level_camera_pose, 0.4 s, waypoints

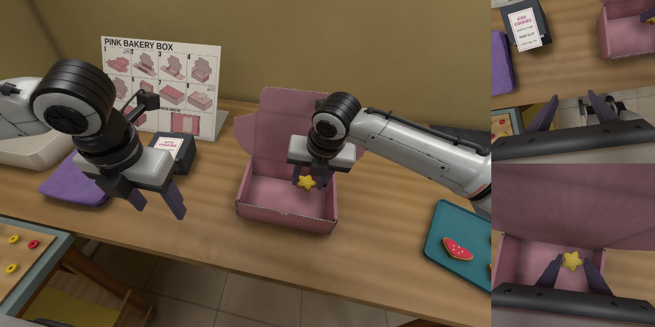R 162 467 380, 5 97 25, 97 0 -22, 53. L -167 382 246, 3 99 13, 97 0 -23, 75. Base. Head 13 46. Camera 1374, 0 72 69, 100 0 0
R541617345505597525597500478053 L458596311503599513597500477075 B500500500 E500500

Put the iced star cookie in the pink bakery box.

R541626345505597525597500478067
